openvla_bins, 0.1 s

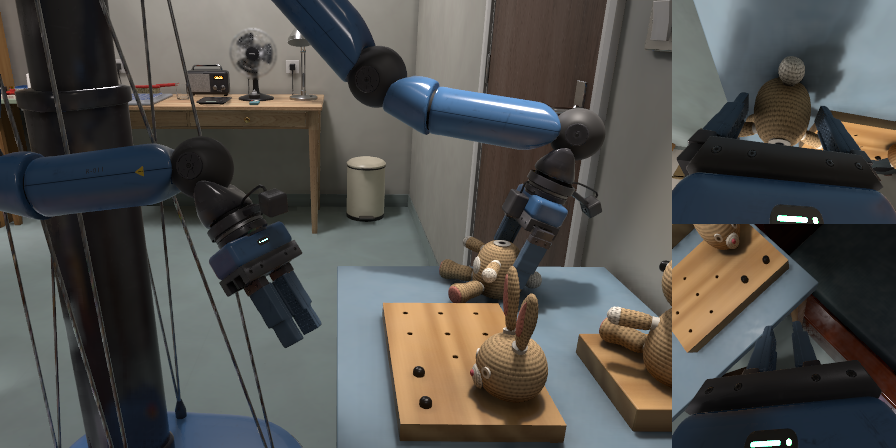R -44 122 641, 52 85 -7, -56 28 -78, 26. L 272 65 870, -36 88 32, 0 34 -94, 94. Base. Camera 1188, 0 -94 -34

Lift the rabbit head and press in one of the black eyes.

128 128 128 128 128 128 69 136 114 118 131 129 126 254 128 128 128
